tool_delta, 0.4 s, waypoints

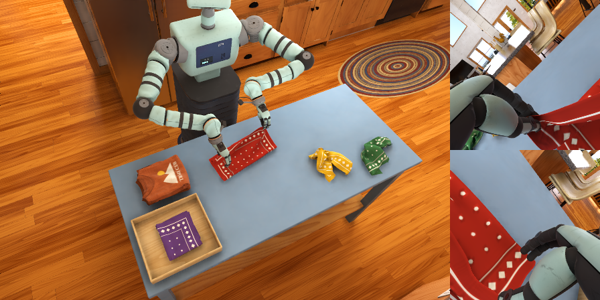R 26 1196 770, -3 100 5, 58 6 -81, 55, tips 13 6 105, 18 73 105, 4 73 105. L 226 1131 918, 16 96 -24, -52 29 81, 0, tips 14 -33 105, 18 -43 106, 5 -41 106. Base. Camera 2098, 2 82 57, 100 -3 0

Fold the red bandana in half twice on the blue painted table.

R500500500500500500501t500499500i500500500m500500500 L500485492497500500500t501476490i498515493m499508495
